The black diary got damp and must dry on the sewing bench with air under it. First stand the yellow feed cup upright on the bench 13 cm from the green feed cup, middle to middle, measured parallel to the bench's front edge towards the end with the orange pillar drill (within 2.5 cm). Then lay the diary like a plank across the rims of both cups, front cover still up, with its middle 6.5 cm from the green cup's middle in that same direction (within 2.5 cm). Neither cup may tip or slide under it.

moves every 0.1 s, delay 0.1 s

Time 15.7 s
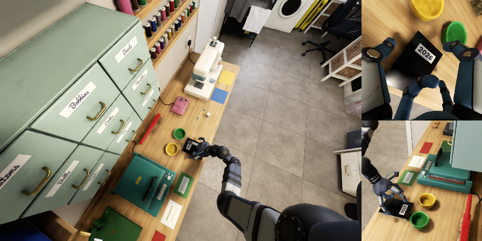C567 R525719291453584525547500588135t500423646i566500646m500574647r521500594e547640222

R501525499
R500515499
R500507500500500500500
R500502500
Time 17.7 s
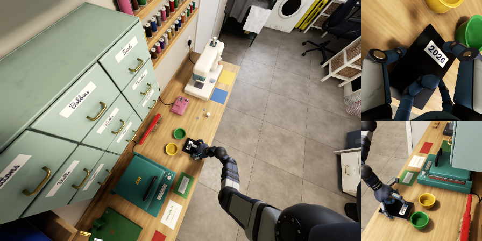C567 R526729291453585523543500590105t500447647i566500646m500567647r521500594e549640226

R500487500
R500474500500501500500
R499467500500505500500
R498466501500509500500
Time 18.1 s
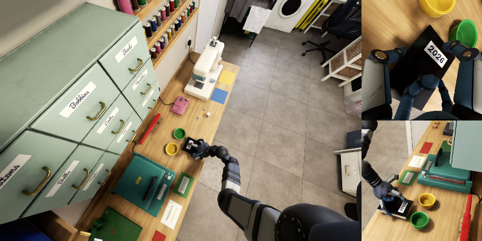C567 R526721291453585524545500589105t500447648i566500646m499567647r521500594e548640224

R493473502500513500500
R487483504500517501500
R483492505500518501500
R483497506500518500500
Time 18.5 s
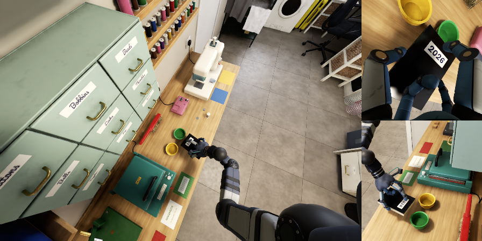C567 R522711292459585533563501577105t500447648i566500646m499567647r521500594e544639215

R484499505501518500500
R485500504501519500500
R486500505501519500500
R485499506501518500500
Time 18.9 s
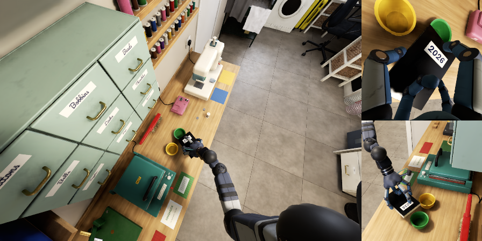C567 R515711295470585542582501557105t500447648i566500646m499567647r521500594e551638208

R485499505501518499500
R486500505501519499500
R486500505501519500500
R485499506500518500500
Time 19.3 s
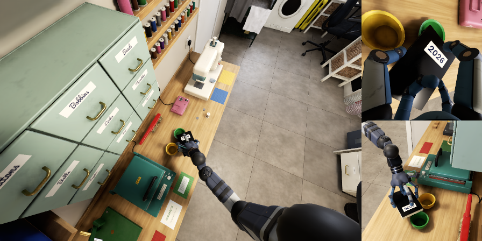C567 R509711297483585550595500532105t500447648i566500646m499567647r521500594e559639214

R485500505500518500500
R485500505500518499500
R485500505500519499500
R483499506500519500500
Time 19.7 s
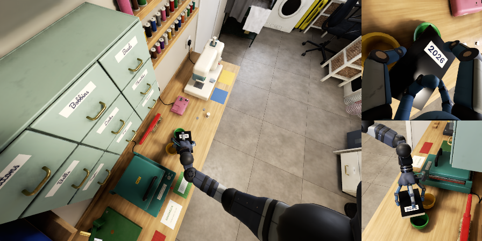C567 R503711299497585552600500505105t500447648i566500646m499567647r521500594e551640225

R483499506500518499500
R483499506500518499500
R481500507500518500500
R480501508500518500500
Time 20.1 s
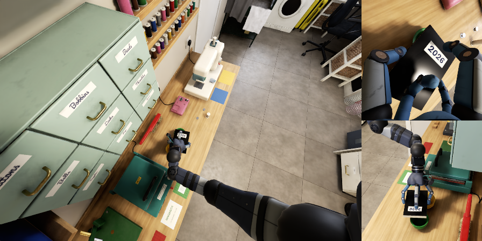C567 R496711302512585551597500477105t500447648i566500646m499567647r521500594e534638233

R481504508500516499500
R483506507500512499500
R491505503499507500500
hold
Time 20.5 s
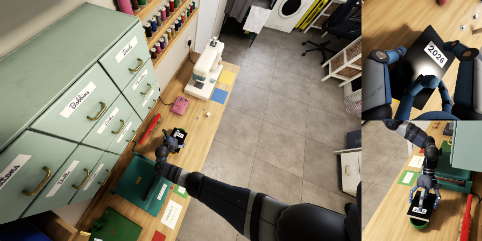C567 R489713305523585548590500457105t500447648i566500646m499567647r521500594e515632240

hold
hold
R500506500501499499500
R500512499502498498500
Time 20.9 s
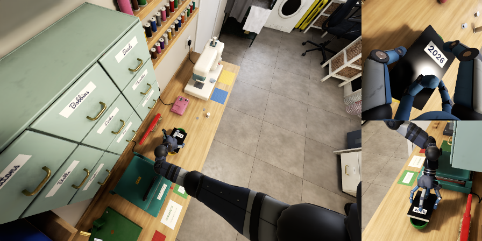C567 R489714305523585547590500456105t500447648i566500646m499567647r521500594e514631241

R499511499502498498500
R499507500
R500503500
hold
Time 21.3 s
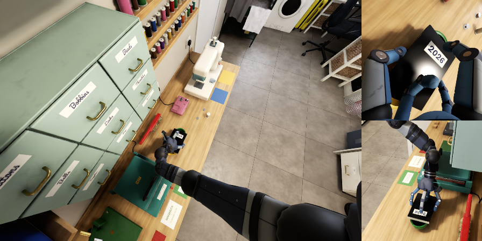C567 R489718305524583550591499458105t500447648i566500646m499568647r521500594e511630242

hold
Rt500483499m500506500
Rt500480497m500507499
Rt500480497m500508499
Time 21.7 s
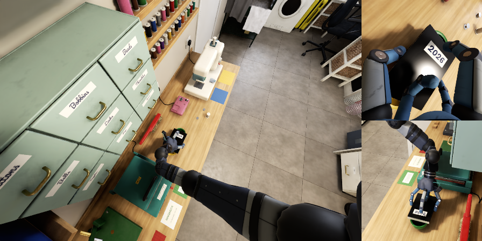C567 R489718304524583550591499458112t500440648i566500646m499569648r521500594e511630241

Rt500486497m500507499
Rt500495500m501504500
Rt500498501
Rt500499501m501500500
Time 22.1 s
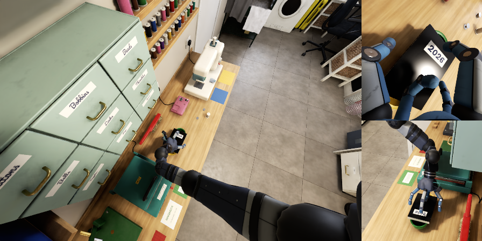C567 R489718304524583550591499458138t500423645i566500646m499577647r521500594e511630242

Rt500498501
Rt500497500
hold
Rt500499500
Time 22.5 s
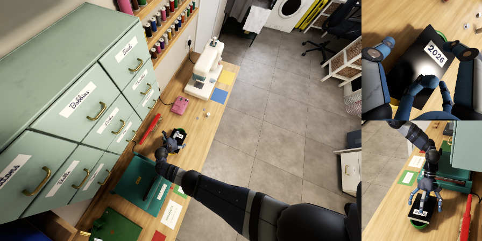C567 R489718304524583550591499458140t500420646i566500646m500576647r521500594e511630242

hold
R500498500
R500489501
R501479500500498500500
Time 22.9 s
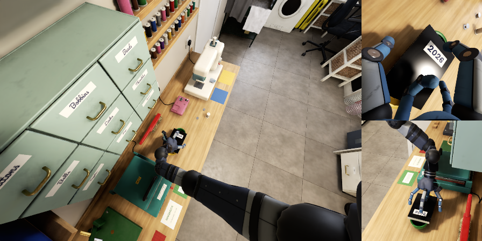C567 R489717305524583549591499458140t500420646i566500646m500576647r521500594e511630241

R503475496501492500500
R507477491501486500500
R510481489501483499500
R510484490501483499500
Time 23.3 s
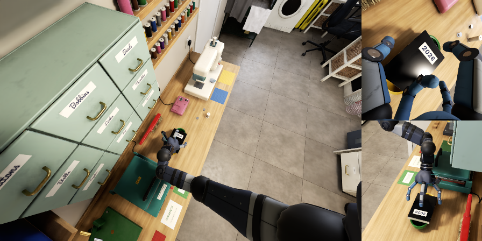C567 R490707302516583553596500472140t500420646i566500646m500576647r521500594e521635236

R509486490501483500500
R509487490501483500500
R509488490501484500500
R508488491501484500500
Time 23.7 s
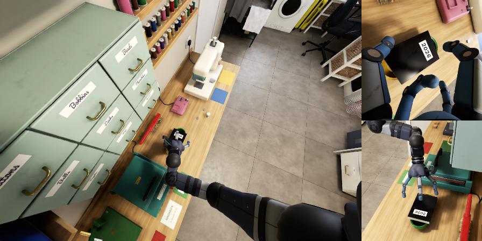C567 R494700298502583556600500497140t500420646i566500646m500576647r521500594e536639230

R509488491501483500500
R509487490501483500500
R510486490500483500500
R509485489500484501500
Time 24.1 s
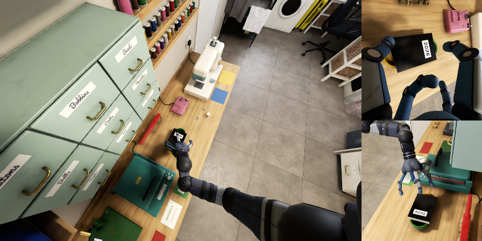C567 R497695293488582556597499522140t500420646i566500646m500576647r521500594e551640225

R510484488501486501500
R509485488501488500500
R505490493500493500500
R502497498
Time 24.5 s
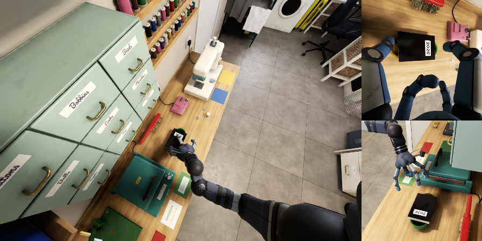C567 R501688289477582553591499541140t500420646i566500646m500576647r521500594e564638220

hold
hold
hold
hold
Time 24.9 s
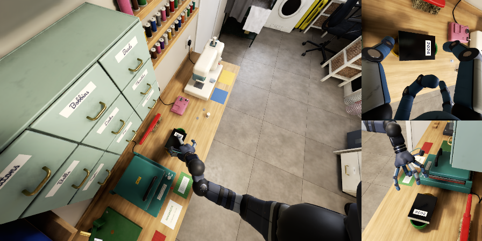C567 R501688288476582552591500542140t500420646i566500646m500576647r521500594e565638219

Rt500514501i498500501m500489500r471500539
Rt500512500i502500500m500492500r417500553
Rt500505500i506500500m500498500r417500546
Rt500495500i509500500m500506500r434500519
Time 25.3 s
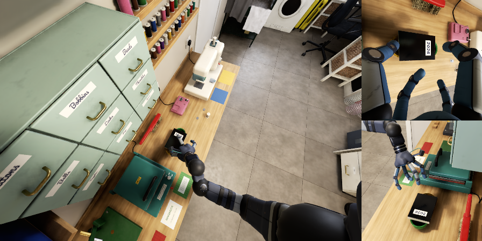C567 R501688288476582552591500542122t500431647i568500647m500569647r463500646e565638219

Rt500490500i511500500m500510500r460500501
Rt500490500i511500500m500511500r475500498
Rt500490500i508500501m500511500r479500498
Rt500495501i508500500r489500499
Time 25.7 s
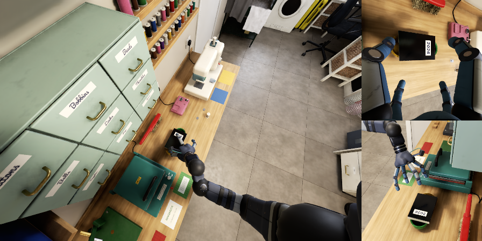C567 R501688288476582552591500542148t500418647i582500647m500582647r420500647e565638219

Rt500499501r494500500
Rt500499500
Rt500498499
hold
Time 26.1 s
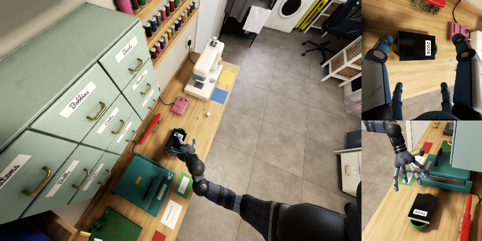C567 R501688288476582552591500542150t500416647i586500647m500586647r414500647e565638219

hold
hold
hold
hold
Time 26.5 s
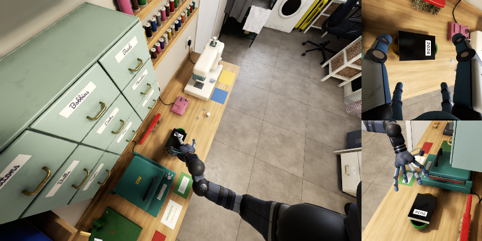C567 R501688288476582552591500542150t500414646i586500647m500586647r414500647e565638219

hold
hold
hold
hold
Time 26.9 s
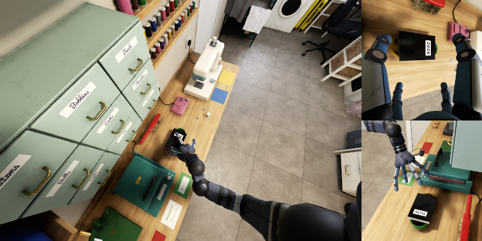C567 R501688288476582552591500542150t500414646i586500647m500586647r414500647e565638219

hold
hold
hold
hold
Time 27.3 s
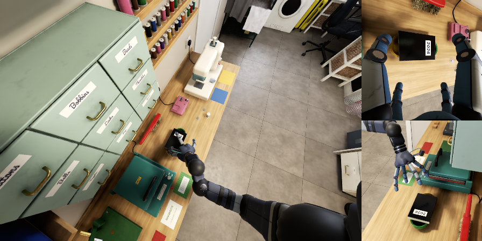C567 R501688288476582552591500542150t500414646i586500647m500586647r414500647e565638219

done
